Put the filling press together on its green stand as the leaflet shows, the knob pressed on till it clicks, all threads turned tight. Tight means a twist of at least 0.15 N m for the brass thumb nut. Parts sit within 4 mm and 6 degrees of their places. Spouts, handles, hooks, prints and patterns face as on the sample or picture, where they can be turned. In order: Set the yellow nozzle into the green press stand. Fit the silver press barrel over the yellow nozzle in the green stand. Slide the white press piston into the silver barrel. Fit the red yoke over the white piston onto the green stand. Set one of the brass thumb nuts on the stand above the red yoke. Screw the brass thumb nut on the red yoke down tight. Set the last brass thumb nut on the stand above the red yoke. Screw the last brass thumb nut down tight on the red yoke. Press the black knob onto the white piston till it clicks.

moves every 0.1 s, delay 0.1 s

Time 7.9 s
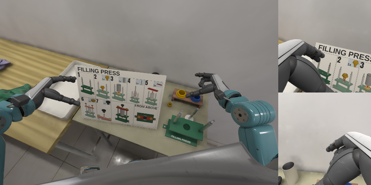C555 R560598332442567546550485585072t515488623i516605624m506543578e584602223 L441588318569565532538505408096t515512623i521394624m504394625e407600220

R496499502501497499500
R491498504502492496500
R485496506504487494500e515498514
R480494508506483492500e520497519 L500500500
R477492509507479490500e526494525
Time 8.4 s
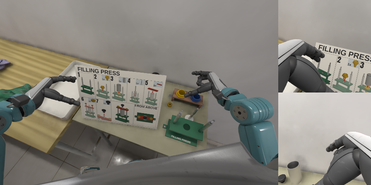C555 R556597333441569542540481589072t515488623i516605624m506544574e588601227 L441588318569565532538505408096t515512623i521394624m504394625e407600221

R475493508508475488500e532489530
R476493507509473486500e536484533
R478495506510472484500e538478535
R483496505511472483500e538472537
R489497505511473482500e538467536
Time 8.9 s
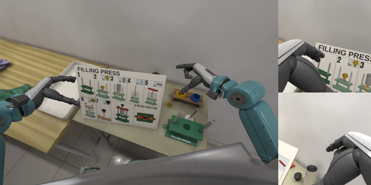C555 R544594337443578526492463593072t515488623i516605624m506544574e604595242 L441588318569565532538505408096t515512623i521394624m504394625e407600221

R496497506511475482500e536462535
R504497507510477482500e533456532
R511497509509480483500e530453528
R517496510509483483500e526452523
R521494512509486484500e522452518
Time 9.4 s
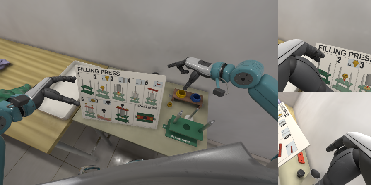C555 R544593340461590520442459571072t515488623i516605624m506544574e622574259 L441588318569565532538505408096t515512623i521394624m504394625e407600220

R524492513508489486500e518453513
R525491512507492488500e513458509
R524491511506495490500e510463505
R521491510505497491500e507470503
R516493508504498493500e504478502
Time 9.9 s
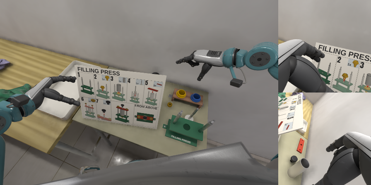C555 R557589346479594527422467553072t515488623i516605624m506544574e631551266 L441588318569565532538505408096t515512623i521394624m504394625e407600220

R511495505502498496500e502487501
R506497503501499498500e501492501
R502499501e501496500
hold
hold
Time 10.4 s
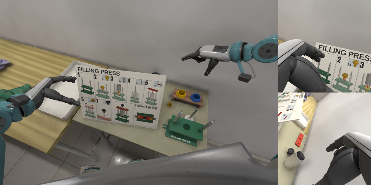C555 R562587349485594530418471550072t515488623i516605624m506544574e632544266 L441588318569565532538505408096t515512623i521394624m504394625e407600220

hold
R499508500498501497500t500505501i500490501
R499517500496502495500t500511501i500484501
R498532501495502492500t500511501i500484501
R498545502494502490500t500513500i500494500
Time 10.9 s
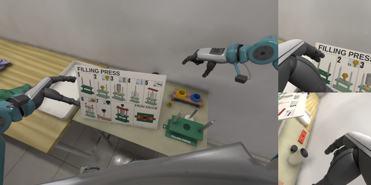C555 R562591349490596527418477552058t515495624i516593625m506544574e631548267 L441588318569565532538505408096t515512623i521394624m504394625e407600221

R498553502493503490500t500506500i500498500
R499556501493503491500t500511501i500488500m500500499
R499554500494502492500t500503500i500497500m500499500
R499549500496502493500t500507500i500493500m500500499
R499538500498501495500t500501499i500504500m500500501
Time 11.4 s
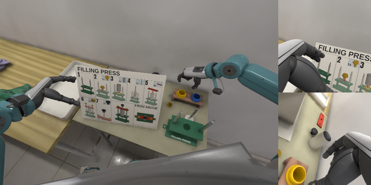C555 R562619349507599516418496557041t515507625i516583625m506543574e623565272 L441588318569565532538505408096t515512623i521394624m504394625e407600221

R499526500
R500513500t500499500
hold
R500500500
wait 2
R500509500t500505500i500495500
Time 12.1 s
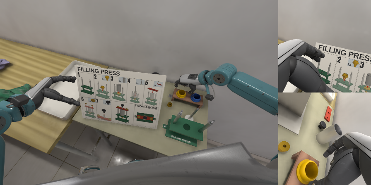C555 R562628349510598515418499558041t515508624i516586625m506544575e620571272 L441588318569565532538505408096t515512623i521394624m504394625e407600221

R500517500
R500521500t500505500i500495500
R500518500t500504500i500495500
R500511500t500503500i500495500
Rt500503500i500495500
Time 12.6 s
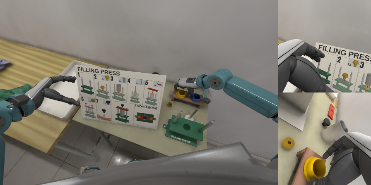C555 R562636349510598515418499558033t515513624i516580625m506544575e618574272 L441588318569565532538505408096t515512623i521394624m504394625e407600220

Rt500503500i500495500
Rt500504500i500495500
Rt500504500i500495500
Rt500502500i500498500
Rt500508499i500493499m500500498
Rt501514498i501487497m500500497
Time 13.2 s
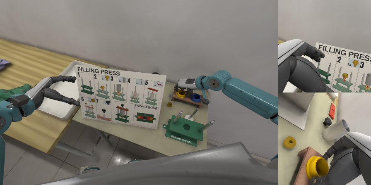C555 R562637349510598515418499558027t515517625i515574626m506544575e617575272 L441588318569565532538505408096t515512623i521394624m504394625e407600221

Rt501516497i501485496m500500497
Rt501517497i502483496m500500497
Rm500500497
R500495500m500500497
R500487500m500500497
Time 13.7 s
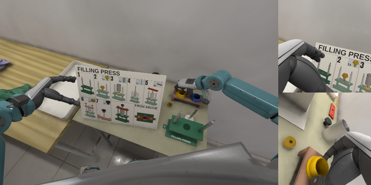C555 R562637349510598515418499558025t515518624i515572625m506544570e617575272 L441588318569565532538505408096t515512623i521394624m504394625e407600221

R500476499499499500500
R500466498499496500500m500500497
R500465496500491500500
R499472491500486500500m500500497
R499480485500483500500
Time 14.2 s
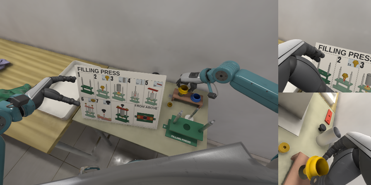C555 R562624348509598515415500553025t515518624i515572625m506544566e621568273 L441588318569565532538505408096t515512623i521394624m504394625e407600221

R498485481500481500500m500501498
R498488478500481500500
R498489476500481500500
R498490475499482500500
R498492474499482500500
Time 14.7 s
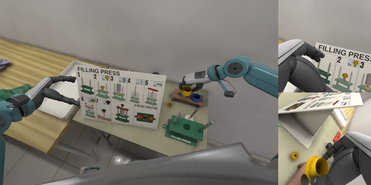C555 R560616338504598518403500522025t515518624i515572625m506545564e626560271 L441588318569565532538505408096t515512623i521394624m504394625e407600220

R497493474500481500500
R497494473500481500500
R497494472499482500500
R497495472499482500500
R498496472499481500500
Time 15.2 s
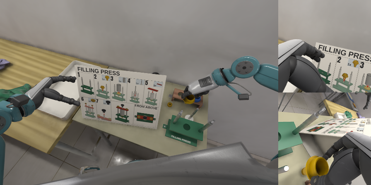C555 R559612324498598518401500489025t515518624i515572625m506545564e629554268 L441588318569565532538505408096t515512623i521394624m504394625e407600221

R497496473500481500500
R497497473500482500500
R497499473499482500500
R498500475499481500500
R498502476500481500500
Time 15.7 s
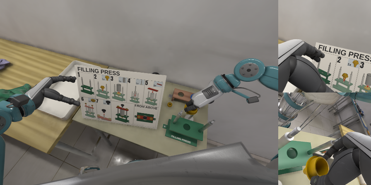C555 R557610310493598516410500457025t515518624i515572625m506545564e631550267 L441588318569565532538505408096t515512623i521394624m504394625e407600221

R498504477500482500500
R498507479500482500500
R498513484500483500500
R498521489499485500500
R499524494499489500500
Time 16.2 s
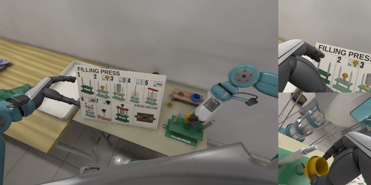C555 R556613299488598513428500430025t515518624i515572625m506545564e629554267 L441588318569565532538505408096t515512623i521394624m504394625e407600221

R500522498
R500516499
R500508500
hold
hold
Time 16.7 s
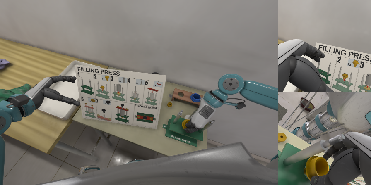C555 R555623297486598511436500423025t515518624i515572625m506545564e627561268 L441588318569565532538505408096t515512623i521394624m504394625e407600221

hold
R500505500
R500510501
R500513501
R500513500
R500508500
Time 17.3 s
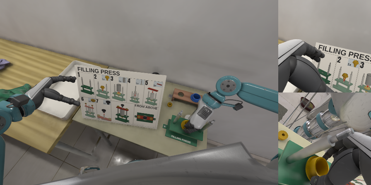C555 R555626297486598511436500424025t515518624i515572625m506545564e626563268 L441588318569565532538505408096t515512623i521394624m504394625e407600221

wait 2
Rt500508499i501492499
Rt500499500i500499500
Ri500501500
Rt500498500i500501500
Rt500498500i500502500
Rt500498500i500503500
Rt500492500i500509500m500499504
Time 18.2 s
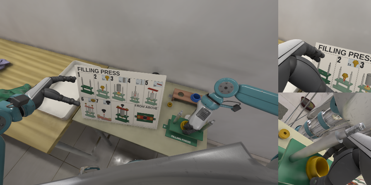C555 R555628297486598511435500424030t515515624i515575625m506545564e626564267 L441588318569565532538505408096t515512623i521394624m504394625e407600221

Rt500489500i500513500m500500506
Ri500511500m500500506
Rm500500506
Rm500499505
Ri500501500
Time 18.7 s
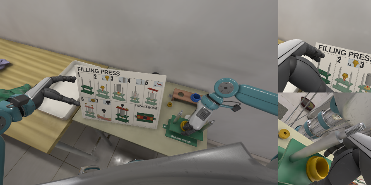C555 R555628297486598511435500424047t515505625i515588625m506544571e626564267 L441588318569565532538505408096t515512623i521394624m504394625e407600221

hold
Rm500500501
R500495500
R500486500
R500473501
R500460502501502501500
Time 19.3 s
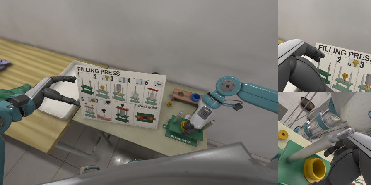C555 R555624297486598511436500424047t515504624i515589625m506543574e626563268 L441588318569565532538505408096t515512623i521394624m504394625e407600221

R499452505501504501500
R498448509501506502500
R496448515502507502500
R495449521502508502500
R493453528502508503500
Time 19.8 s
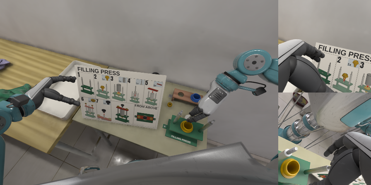C555 R554599302486598515429501430047t515504624i515589625m506543574e630551269 L441588318569565532538505408096t515512623i521394624m504394625e407600221

R490457533503509503500
R488462538503511503500
R485467543504513503500
R483475546504514503500
R481482548505515503500
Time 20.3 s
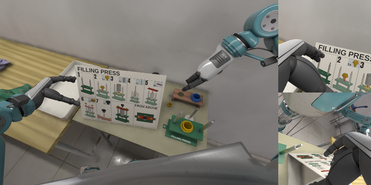C555 R548578322484596524417500445047t515504624i515589625m506543574e623556280 L441588318569565532538505408096t515512623i521394624m504394625e407600221

R480490549505515503500
R479498550506515503500
R478507550506515503500
R477514549507514502500
R478523545507512502500
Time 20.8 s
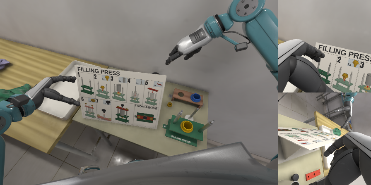C555 R538576348488593535405499469047t515504624i515589625m506543574e610561294 L441588318569565532538505408096t515512623i521394624m504394625e407600221

R480531542506510501500
R482538537506508501500
R485544533505506501500
R488549527505504501500
R491553521505502500500
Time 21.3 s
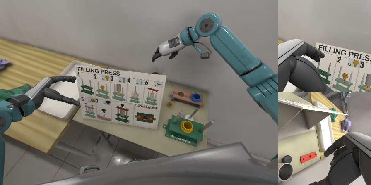C555 R529594368492589545401499483047t515504624i515589625m506543574e598569300 L441588318569565532538505408096t515512623i521394624m504394625e407600221

R494554514504501500500
R496552508503500500500
R498544504
R500533502
R501520501501500500500
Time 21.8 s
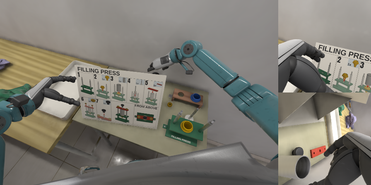C555 R526618374492587549401500484047t515504624i515589625m506543574e591578298 L441588318569565532538505408096t515512623i521394624m504394625e407600221

R500508500
hold
hold
hold
R500509499t500502500i500497500
R501518499t500504500i500495500
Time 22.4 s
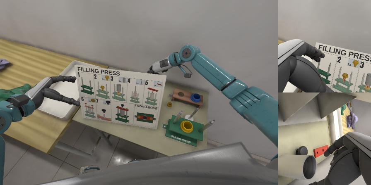C555 R526621374492587549401500484047t515504624i515589625m506543574e590580297 L441588318569565532538505408096t515512623i521394624m504394625e407600221

R500522499t500504500i500495500
R500518500t500504500i500495500
R500511500t500504500i500495500
R500504500t500504500i500495500
Rt500504500i500495500
